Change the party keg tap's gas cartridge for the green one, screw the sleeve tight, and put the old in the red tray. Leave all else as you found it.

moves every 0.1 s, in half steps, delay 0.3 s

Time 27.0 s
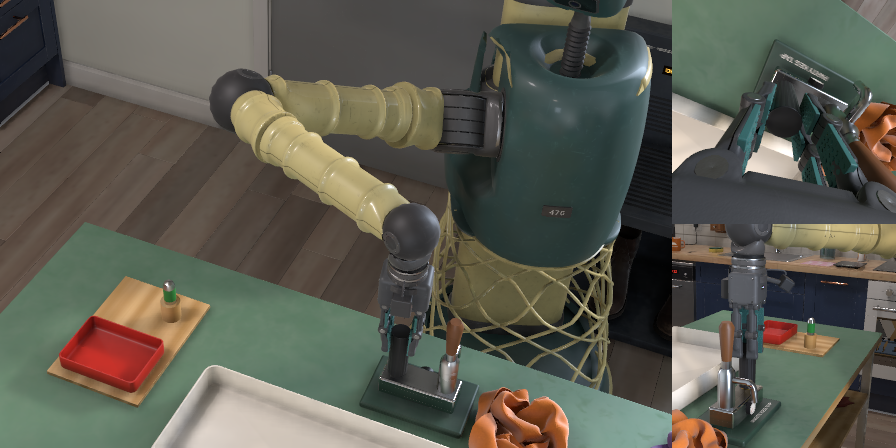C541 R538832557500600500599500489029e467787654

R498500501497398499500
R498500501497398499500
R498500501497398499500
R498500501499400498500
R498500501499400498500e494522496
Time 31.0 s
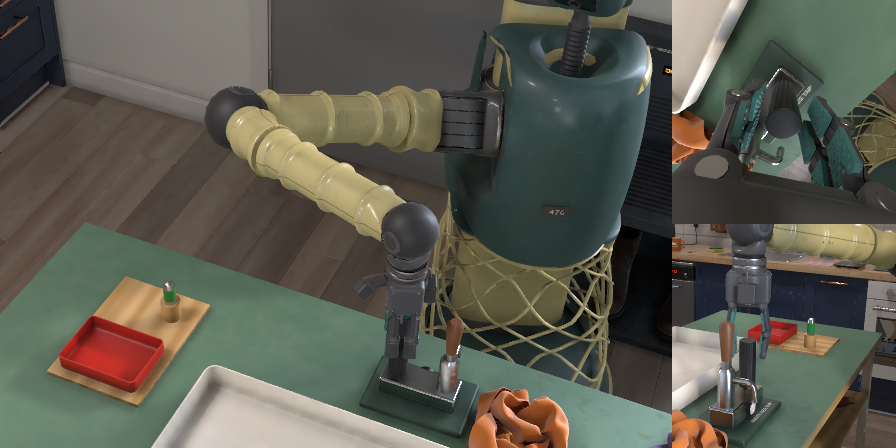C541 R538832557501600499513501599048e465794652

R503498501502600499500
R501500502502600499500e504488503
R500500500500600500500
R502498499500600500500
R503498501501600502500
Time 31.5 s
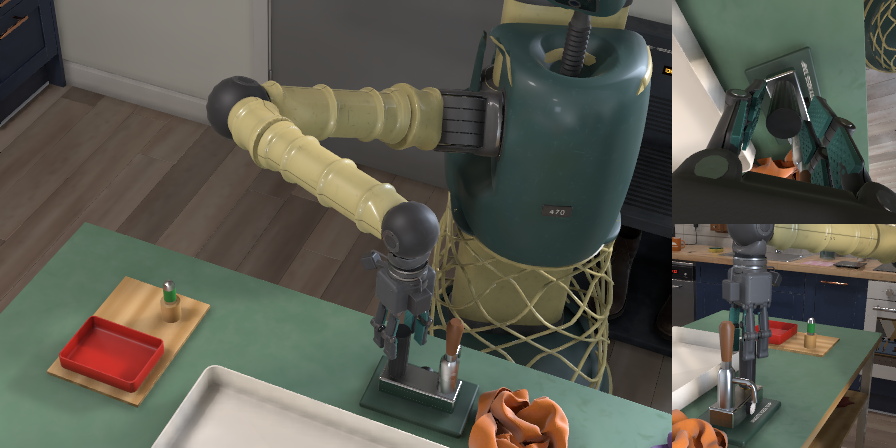C541 R538832557501600499589500546048e466790654

R503498501503600501500e506484504
R500498500500598500500
R498500501500600500500
R503498501500596500500
R503498501500578500500
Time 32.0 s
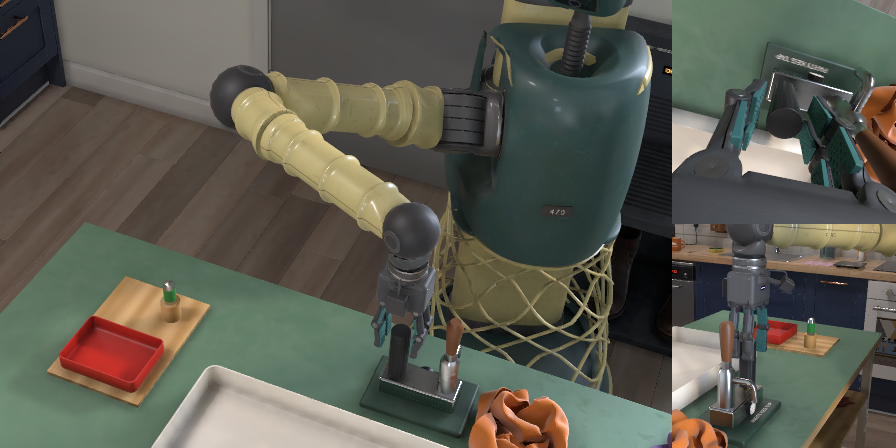C541 R538832557500600500588500453048e467785655

R502500499500554500460e501496502
R500500500500528500460
R500500500500508500460
R501498502500500500469
R501498502500494500500
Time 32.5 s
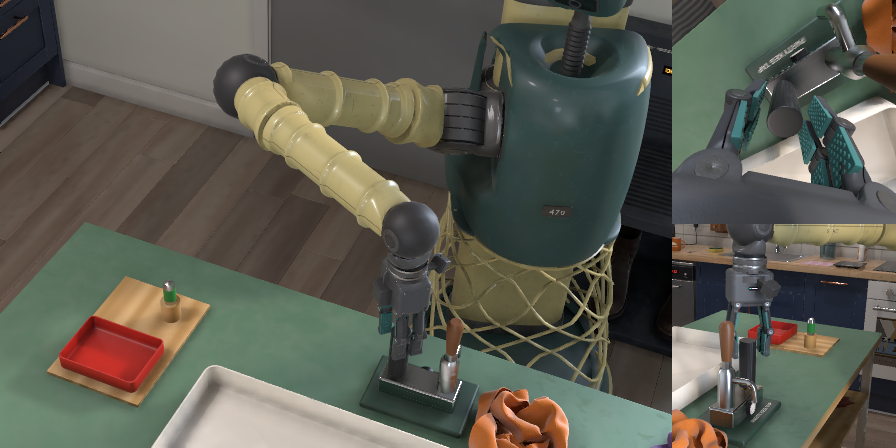C541 R538832557500600499529499404045e469781656

R501498502500470500500
R501498502500442500500
R501498502500418500500
R501498502500404500500
R501498502498398501500
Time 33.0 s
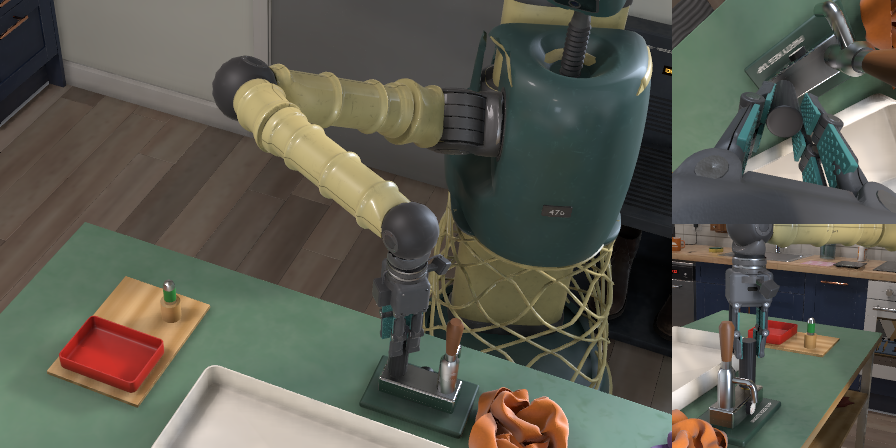C541 R537832557500600499535499406030e469781656

R501498502498396501500e492524493
R501498502498396501500
R499498503500396500500
R499498503500396500500
R499496503500396500500
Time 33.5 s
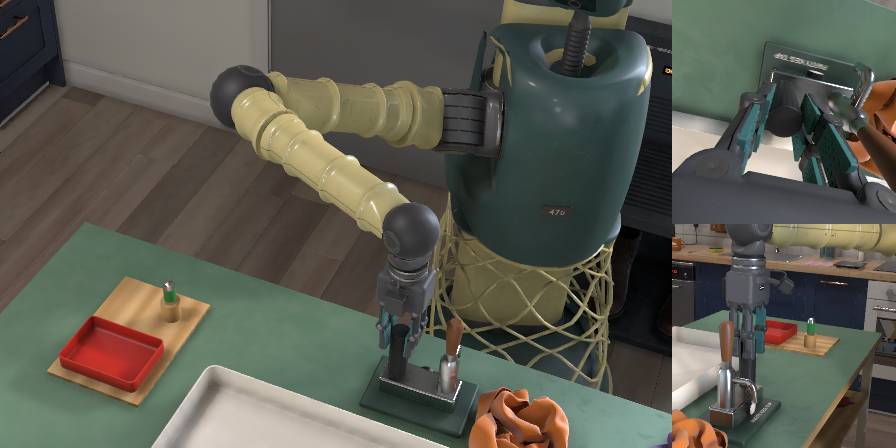C541 R538832557500600499594500467030e467786654

R499496503500396500500e493522495
R499496503500396500500
R499496503500398500500
R498496501498398501500
R496496502498396501500
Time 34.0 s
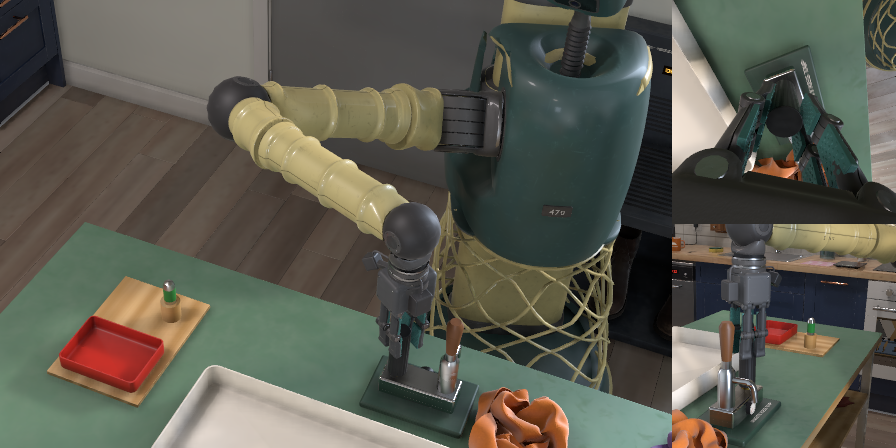C541 R538832557500600499580500561030e466791653

R496496502498396501500e496520496
R496496502498398501500
R498496501498398501500
R498496501497398499500
R497496499497396499500
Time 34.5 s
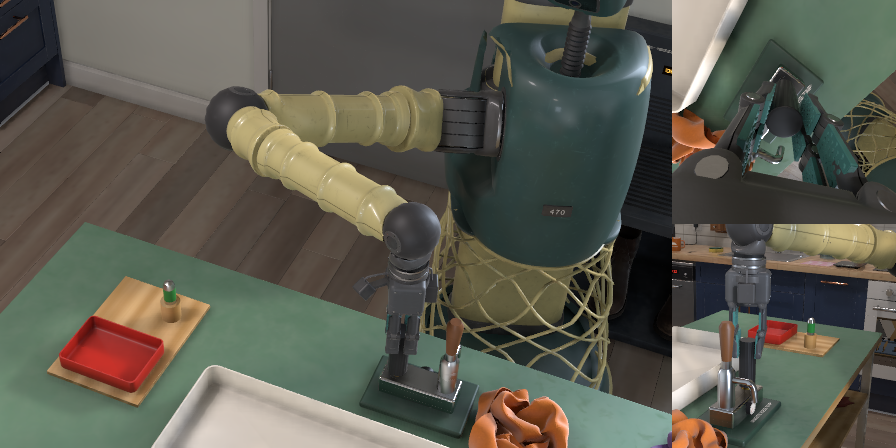C541 R538832557500600500494500600030e465795651

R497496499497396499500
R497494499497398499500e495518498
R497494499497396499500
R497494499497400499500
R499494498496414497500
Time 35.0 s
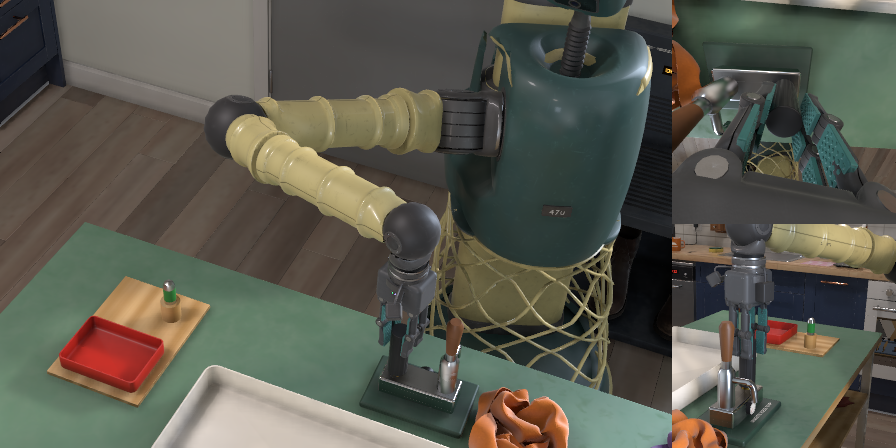C541 R538832558500600500414500550030e465798650

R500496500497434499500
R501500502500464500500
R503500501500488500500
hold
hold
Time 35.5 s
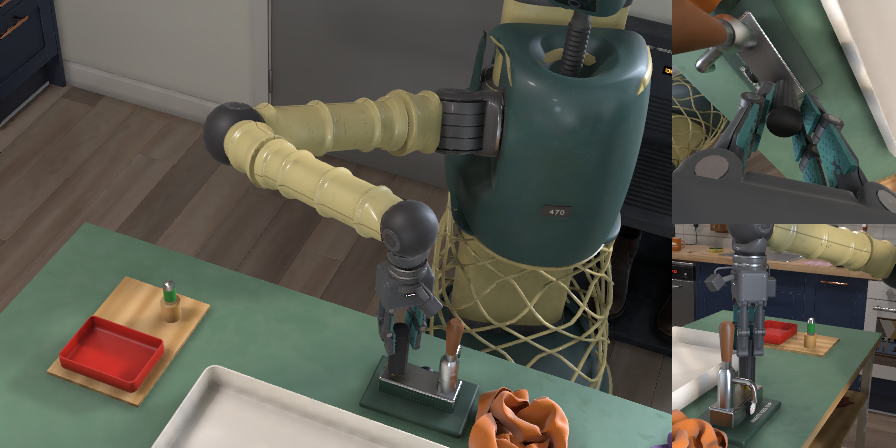C541 R537831557500600499405500469031e464801649

R502496499
R502488499
R503474501
R501458502e506492495
R500436500
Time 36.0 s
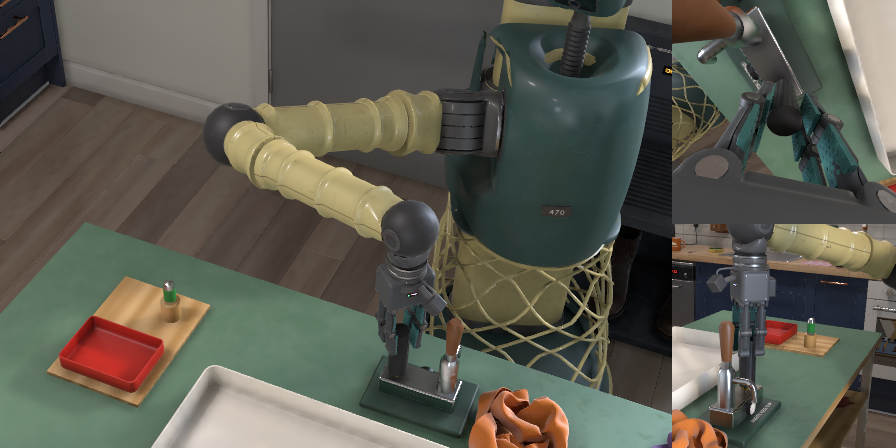C541 R537831557500600499407500464030e464801649

R500422500
R503420501
R501426502
R491440509501504502500
R478458522500508500500e495476525
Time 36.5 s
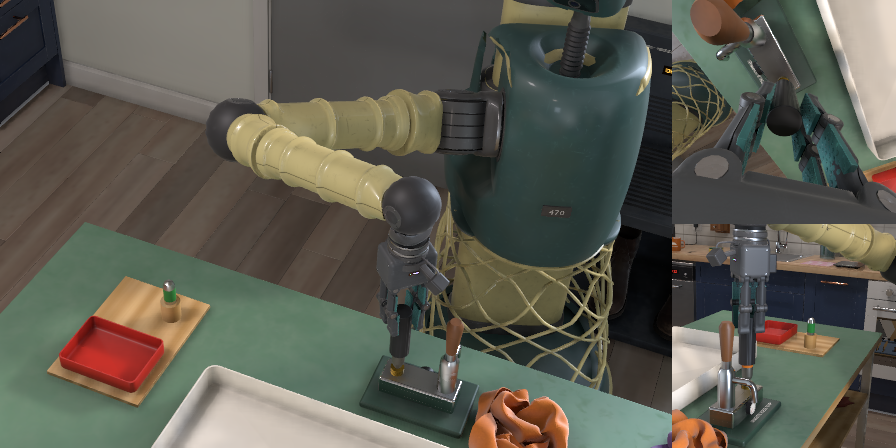C541 R537818557501600499407500464030e466797648

R455492540500518500500e471490554
R435526559500526500500e452520573
R432558561502528499500
R439578553502526499500
R463594534503522501500
